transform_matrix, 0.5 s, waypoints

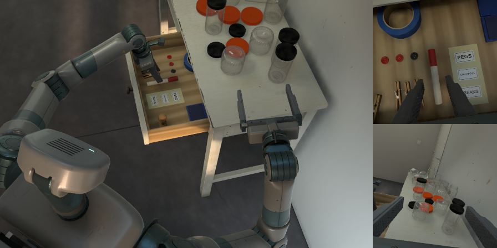R 624 -202 1082, 82 53 -19, 56 -81 15, 128. L 742 258 712, 22 -21 -95, -70 -71 0, 45. Camera -58 -324 2012, 44 24 -87, 52 -85 3
right matrix: 0.078 0.561 0.824 0.624 0.230 -0.815 0.532 -0.202 0.970 0.148 -0.193 1.082; gripper: 0.128
left matrix: 0.677 -0.702 0.221 0.742 -0.669 -0.712 -0.214 0.258 0.308 -0.003 -0.952 0.712; gripper: 0.045

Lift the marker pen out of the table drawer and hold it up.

right matrix: 0.077 0.560 0.825 0.624 0.230 -0.815 0.532 -0.202 0.970 0.149 -0.192 1.082
left matrix: 0.677 -0.702 0.221 0.742 -0.668 -0.712 -0.214 0.257 0.308 -0.003 -0.951 0.699; gripper: 0.039
